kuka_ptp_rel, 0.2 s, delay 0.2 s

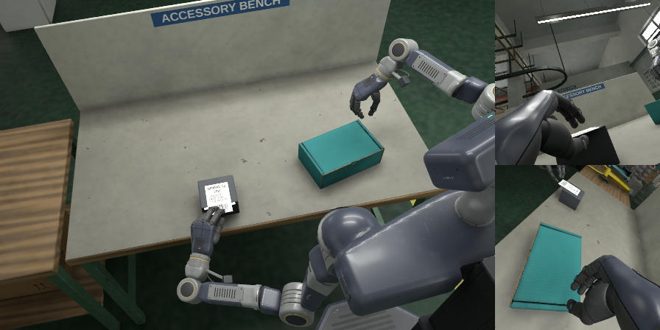R joints 18 91 -87 40 117 -82 -57, 606 -95 169, -14 -10 -98, 15 98 -13, 15, tips 15 32 124, 21 61 125, 4 62 125, -12 63 122, -27 64 109. L joints 86 22 -22 60 112 -96 -85, 399 456 84, 76 -54 -36, -42 2 -91, 18, tips 15 -30 124, 24 -64 125, 6 -64 125, -10 -40 66, -22 -39 60. Torso joints 544. Base. Camera -254 455 1172, 60 -9 -79, -23 -97 -6

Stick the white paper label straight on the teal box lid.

R: GRIP(14.8)
L: PTP_REL {A1 -1.57, A2 0.63, A3 0.02, A4 -1.03, A5 0.41, A6 1.19, A7 -0.74}
L: GRIP(8.4)
L: SET_thumb({thumb_x 0.0, thumb_y -1.7, thumb_z -0.1})
L: SET_index({index_x 0.0, index_y 1.9, index_z 0.0})
L: SET_middle({middle_x 0.0, middle_y 1.6, middle_z 0.0})
